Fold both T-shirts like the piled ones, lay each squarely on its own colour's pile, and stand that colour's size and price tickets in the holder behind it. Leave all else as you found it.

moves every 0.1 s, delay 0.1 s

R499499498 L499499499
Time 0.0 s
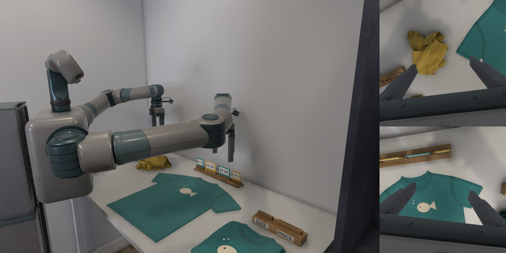C513 R535600526500600500543500410128e514546445 L450591597500600500543500410128e370536625

B499496505
B495486519
R499499498 B490473538
B487461553
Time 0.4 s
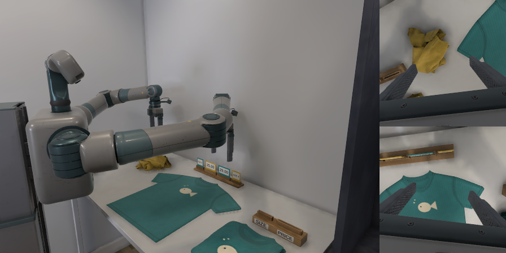C513 R532600530500600500548500412128e515546446 L443592596500600499548499412128e362536619

B485455561
B485454563
B486458558
B489466547
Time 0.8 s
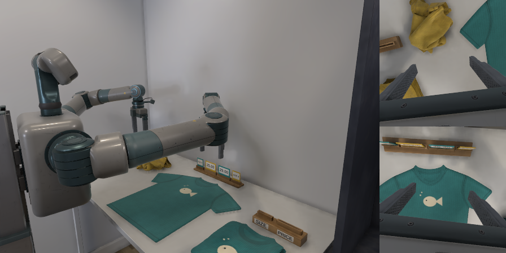C513 R520599537500600500563500422128e517546453 L420591586500600500563500422128e336536595

B493479530
L500500500
hold
hold
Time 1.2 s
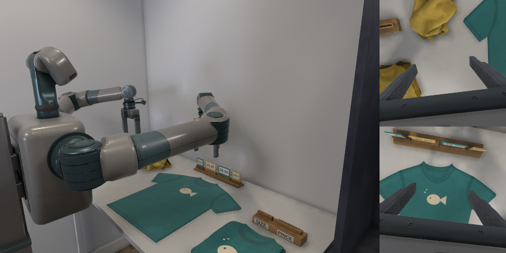C513 R516600539500600500567500425128e518546455 L414591583500600500567500426128e330536587

hold
hold
hold
hold
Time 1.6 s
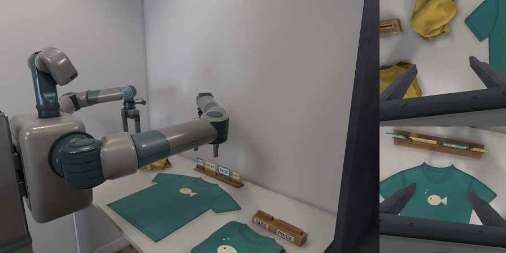C513 R516599540500600500567500425128e518546455 L414591583500600500567500426128e330536588

hold
hold
hold
hold
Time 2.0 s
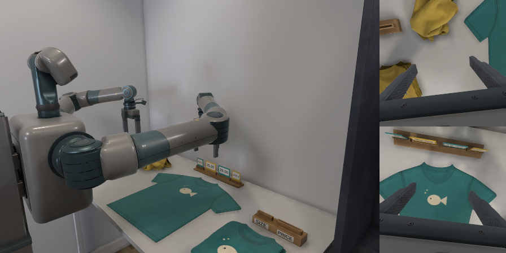C513 R516600540500600500567500425128e518546455 L414591583500600500567500426128e330536587

hold
R500497498 L500497498
R500493499e498495503 L500493499e502494500
R500487499e498488503 L500486499e502488500
R499479498e498482503 L500479499e502481501
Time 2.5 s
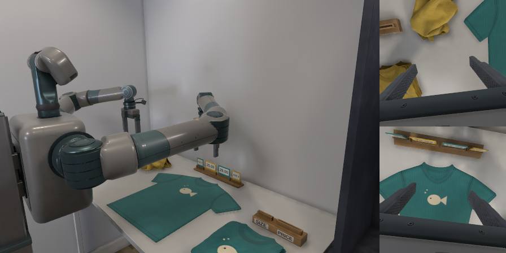C513 R516598540500600500567500425128e518545455 L414590584500600500567500426128e330535587

R499473498e498476503 L500472498e503476501
R499466498e498471503 L500467498e503472501
R500466498e498469503 L500466498e503470500
R500469498e498472503 L500469498e503472500
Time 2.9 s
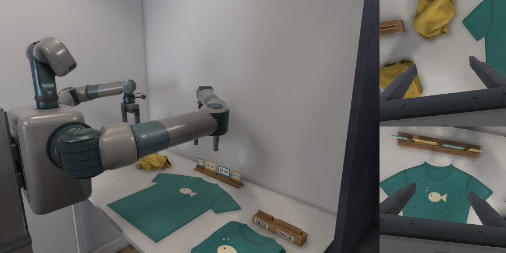C513 R516589540500600500567500425128e518536455 L414581583500600500567500426128e330526587

R500473498e498475503 L499472499e503475500
R500476499e498478503 L500475499e502477501
R500473499e498475503 L500473499e503475501
R499471499e498473503 L500471498e503472501
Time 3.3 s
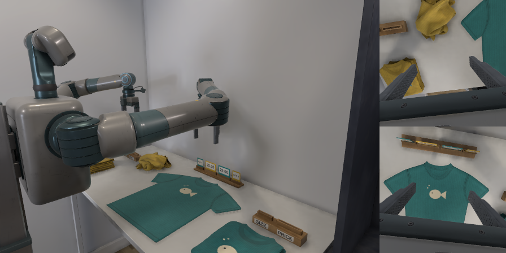C513 R516581540500600500567500425128e518528455 L414572584500600500567500426128e330518587

R499469498e498471503 L499469498e502470500
R499472498e498474503 L499472498e502473500
R500474498e498476503 L499473498e502476500
R500476498e498478503 L500476499e503478501
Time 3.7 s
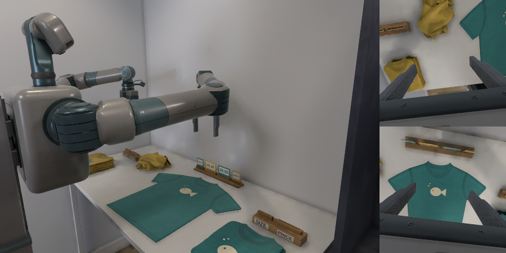C513 R516572540500600500567500425128e518519455 L414564583500600500567500426128e330510587

R500474498e498476503 L500474499e503476501
R499473498e498475503 L500473498e503474501
R499472498e498474503 L500472498e503473501
R499472498e498473503 L500471498e503472501
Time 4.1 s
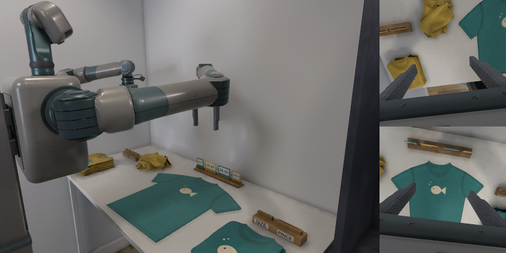C513 R516564540500600500567500425128e518511455 L414556583500600500567500426128e330502587

R500471498e498472503 L500470498e503471501
R500469498e498471503 L500469498e503470501
R500470498e498471503 L500470498e502470501
R500473498e499473503 L500473498e502471501
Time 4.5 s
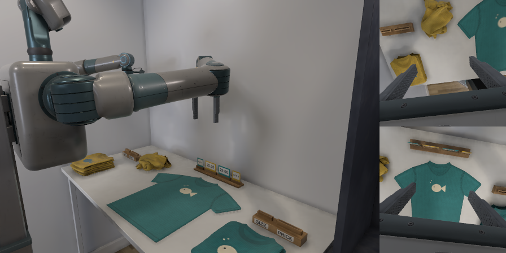C513 R516555540500600500567500425128e518502455 L414547583500600500567500426128e330492587

R500479498e499478503 L499479498e502477501
R500487498 L500486498e502486501
Le502492500
L500496499
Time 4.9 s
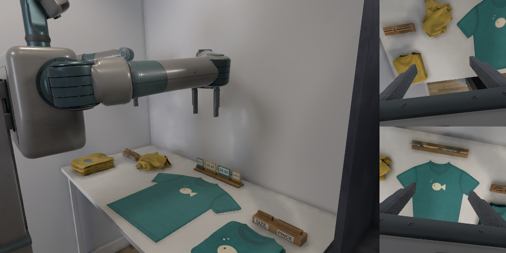C513 R516550540500600500567500425128e518497455 L414542583500600500567500426128e330486587

R500497499
hold
hold
hold
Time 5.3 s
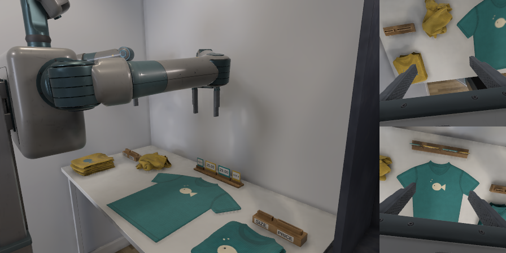C513 R516550540500600500567500425128e518497455 L414541583500600500567500426128e330486587

R499499496 L499499498
R497498488 L497499495500500501500
R494498477499500501500 L495500492499500501500
R491497467499500502500 L493499489499500502500
R488496459498500503500e516497471 L491499486498500502500
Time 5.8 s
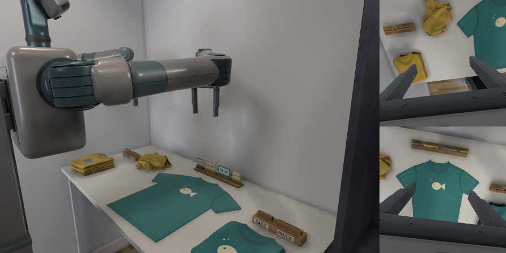C513 R515550536500600500567500425128e521497451 L413542583500600499567500426128e329486587

R486496453498500503500e518491463 L490499485498500503500
R485495448497500503500e517489462 L488500484498500503500
R483496443497500504500e518495457 L487501482497500503500
R482495439496500504500e517497455 L486501481497500503500
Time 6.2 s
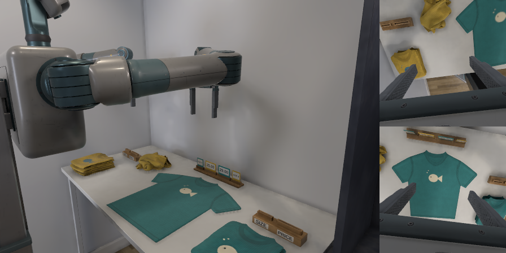C513 R512549522497600498567500425128e527494439 L410542578497600497567500426128e328486587

R481495435496500505500e516490450 L485500480497500504500
R481495432496500505500e514487448 L485500479497500504500
R480495430496500505500 L484500479497500504500
R479494429496500505500 L484500479497500504500
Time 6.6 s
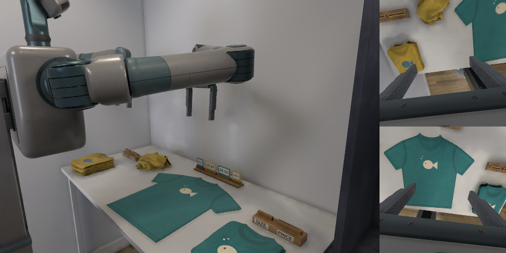C513 R506547500493600494567500425128e533491422 L405542572493600493567500426128e327486587

R479495429496500505500 L484500479497500504500
R479495430496500505500 L484501479497500505500
R480495432496500504500 L484501479496500505500
R481495434496500504500e502500452 L485501480
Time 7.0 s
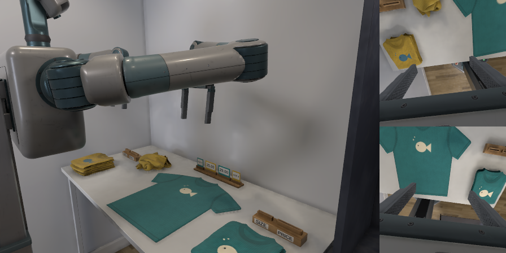C513 R501546481489599491567500425128e536492405 L401543566489599490567500426128e326487587

R482495438496500504500e500498454 L486500481497500504500
R483495441496500504500 L486500482497500503500
R484495446497500504500 L487500484497500503500
R485496450497500504500 L488500485497500503500
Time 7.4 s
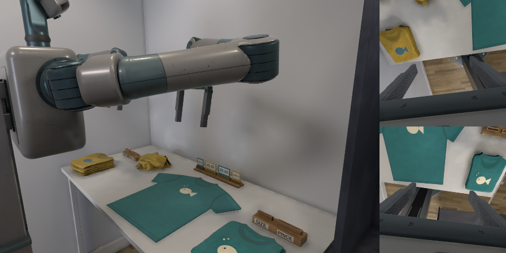C513 R496545462486598487567500425128e537491390 L397543560485598487567500426128e324487586

R486496456 L490500487498500503500
R489497462497500503500 L492500488
R492498474 L494499492499500502500
L496499495
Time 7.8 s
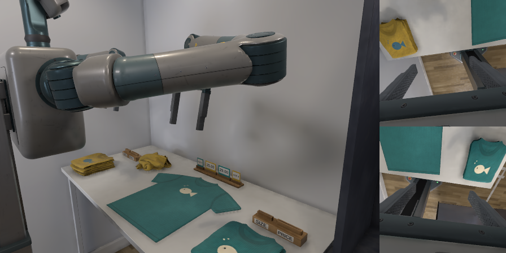C513 R493544448483597485567500425128e536492380 L394544556483597485567500426128e324488586

R497499494
hold
hold
hold
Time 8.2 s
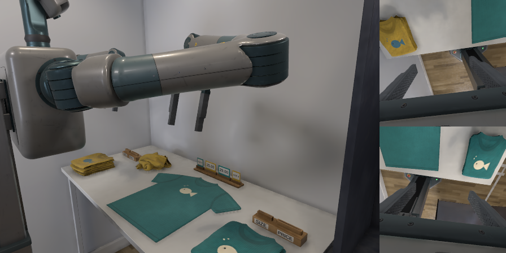C513 R492544446482597484567500425128e536492379 L394544556482597484567500426128e324488586

hold
R499499498 L499499498
R499498498 L499498497
hold
hold
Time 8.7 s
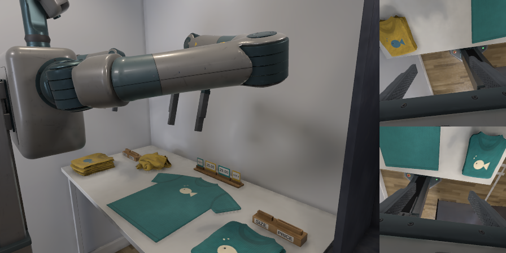C513 R492543446482597484567500425128e536492379 L394543555482597484567500426128e324488586

hold
R503508505500504499496 L508507500501495500496
R508516512500508498491 L517516501502491500491
R513524519500512497500 L526524501502486500500e521504505
R516528524500515497494 L531529502503484499494e523505505
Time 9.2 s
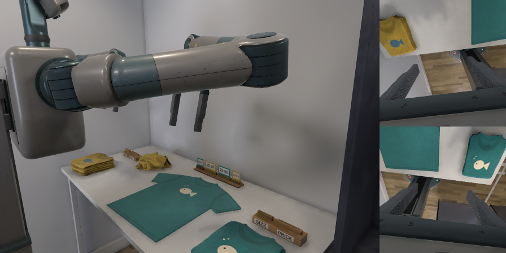C513 R493546448482597484563499422119e536494381 L397546556483597484571501429119e328488587

R517531526500517497500 L534531502503482499500e525505505
R517534527500518497494 L536533502504481499494e529507505
R518535528501519496500 L537535502504480499500e531510505
R520537530501519496494 L540537503504479499494e535510504
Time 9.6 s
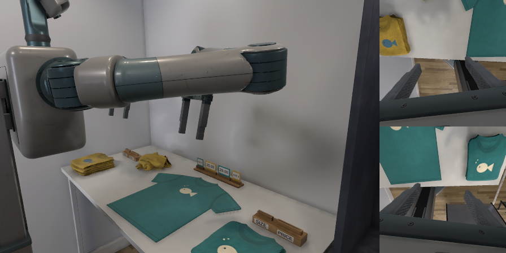C513 R499556456482598487548497412107e537498385 L407556557486598484583503444107e336490589

R522539531501520495500 L542539503504478499500
R522541533500521496493e503517522 L544540504504477499493
R523542534500522495500 L545541504504476499500
R523542535500522495493 L546542504504476499493
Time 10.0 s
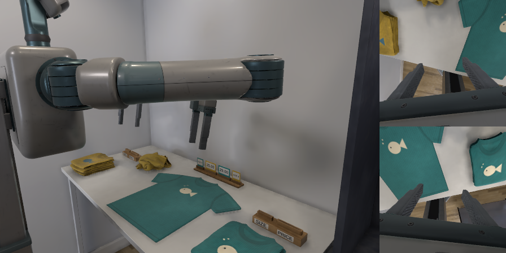C513 R505569467484598491527495404094e537504392 L421568559489598485594505466094e348494590

R524543536501523495500 L547543504505475499500
R524543536501523495493 L547544504505475499493
R525544536501523495500 L548544504505475499500
R524544536501523495493 L548544504505475499493
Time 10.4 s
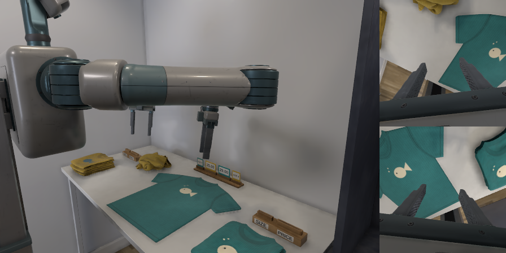C513 R513582479487599494503495400080e537510400 L436582561493599487600506493080e361500590

R524544536500523495500 L548544504505475498500e546520491
R524544535500523495494e495521534 L547544504505475498494e545521491
R524542535500523495500 L546543504505475498500
R523541534501522495494 L545541504505476499494
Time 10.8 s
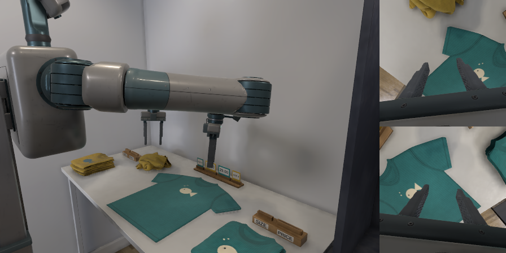C513 R520596490490599497478494403067e536517410 L451596563496599490598506520067e375507588

R523540533501522495500 L543540504505477499500
R522539533501521495494 L542539504504478499494
R521537531501520495500 L541537504504478499500
R520536530500519496495 L539536504504479499495
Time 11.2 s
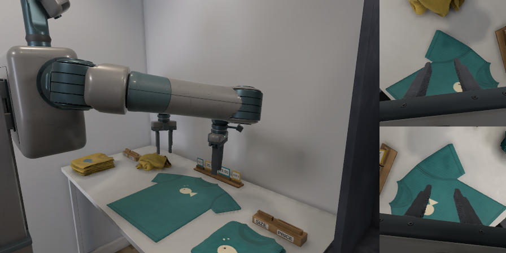C513 R527609501494600499455496411055e532524420 L464609565498600494590504544055e388514583

R519533528500518496500 L537533504504480499500
R518532526500517496496 L534531504504482499496
R516529524501516496500 L532529503504483499500
R515526521501514496500 L529526502504485499500
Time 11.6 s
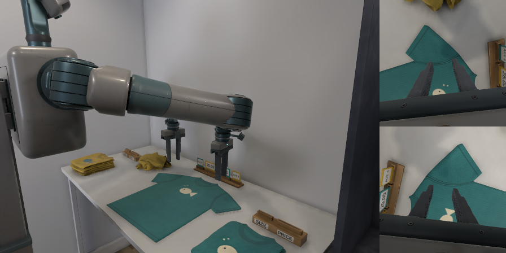C513 R533620510497600499438497421046e528530430 L476620567499600497578503562046e399522577

R510518514501510497500 L520518501503489499500
R505509508
hold
hold
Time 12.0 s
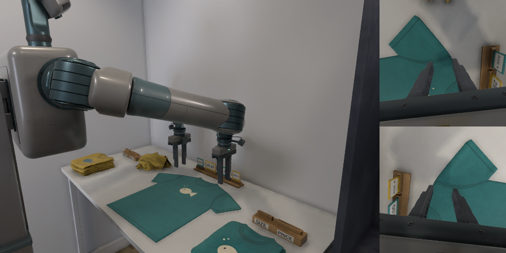C513 R536626515500600500430500428046e525533434 L483626568499600500570500571046e404525574

hold
hold
hold
R500499500 L499500500
L499500501
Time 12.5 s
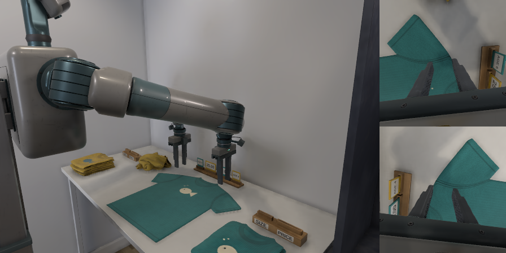C513 R536627515500600500430500428046e525533434 L483626568500600500570500571046e404525574

hold
hold
hold
R499505499 L499504498
R499512498 L499511497
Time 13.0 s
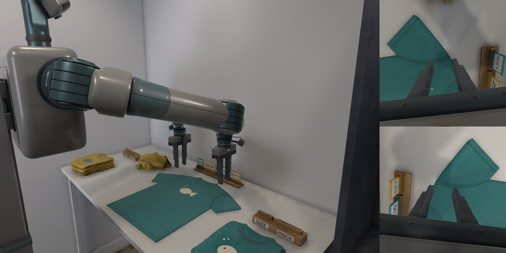C513 R536627516500600500430500428046e525533435 L483627568500600500570500571046e404525574

R498519497 L499518496
R498522497 L499522496
R498524497 L499524496
R498524496 L498525496
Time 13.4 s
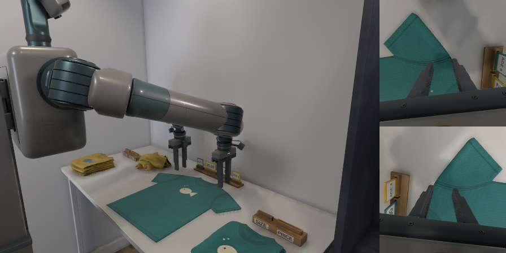C513 R536632515500600500430500428046e524537435 L483632568500600500570500571046e405529572

R497523496 L498523496500500499500
R498520497500500500500 L498520496
R499514498 L498514497
hold
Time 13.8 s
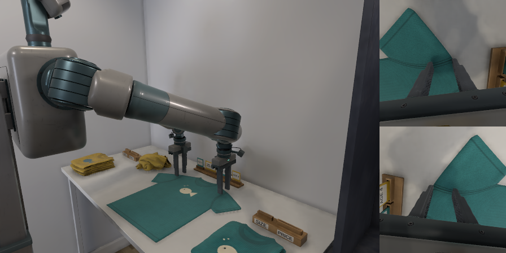C513 R536640514500600500430500428046e522541436 L482640566500600500570500571046e406534570

hold
R499499499
hold
hold
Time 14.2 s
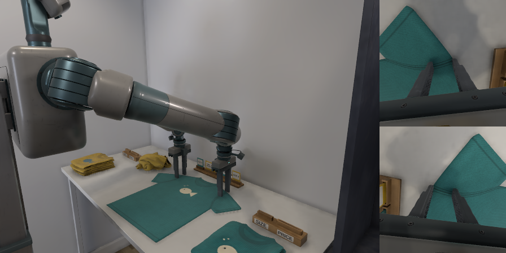C513 R536641514500600500430500428046e522541436 L482641566500600500570500571046e406534570

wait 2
R499499499
R499501499 L499500500
R499502499 L499502500
R499503499 L499503499
R499503500 L499503499
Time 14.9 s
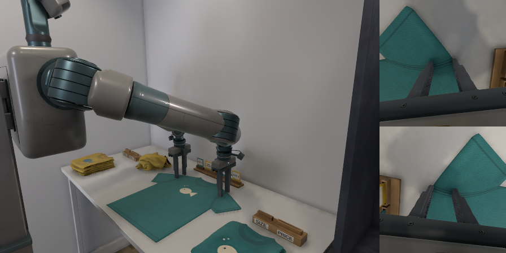C513 R536642514500600500430500428046e522541436 L482642566500600500570500571046e406535570

R499503500 L499503499
R499504500 L499503499
L499503499
hold
